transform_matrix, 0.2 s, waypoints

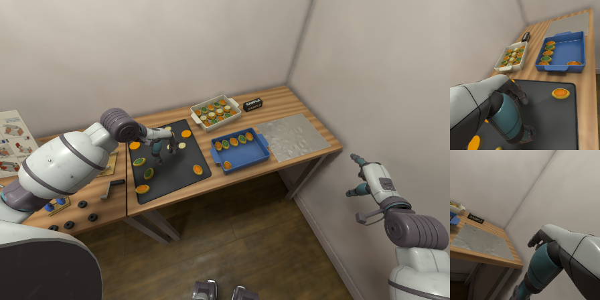R 516 -413 936, 56 -1 -83, 83 -2 56, 86, tips 21 -14 152, 22 130 153, 9 54 93. L 514 326 902, -19 -3 -98, -95 27 17, 54, tips 21 -20 153, 34 -95 155, 9 -95 155. Base. Head 9 53. Camera 128 12 1519, 59 9 -80, 15 -99 0
right matrix: 0.016 0.831 0.556 0.516 1.000 -0.015 -0.006 -0.413 0.004 0.556 -0.831 0.936; gripper: 0.086; thumb: 0.021 -0.014 0.152; index: 0.022 0.130 0.153; middle: 0.009 0.054 0.093
left matrix: -0.259 -0.947 -0.188 0.514 -0.963 0.269 -0.026 0.326 0.075 0.175 -0.982 0.902; gripper: 0.054; thumb: 0.021 -0.020 0.153; index: 0.034 -0.095 0.155; middle: 0.009 -0.095 0.155
base: 0.000 0.000 0.000
head: 0.156 0.931

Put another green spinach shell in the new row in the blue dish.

right matrix: 0.017 0.831 0.556 0.516 1.000 -0.016 -0.008 -0.413 0.002 0.556 -0.831 0.936
left matrix: -0.403 -0.906 -0.133 0.508 -0.913 0.408 -0.009 0.379 0.063 0.118 -0.991 0.901; thumb: 0.022 -0.020 0.153; index: 0.034 -0.094 0.155
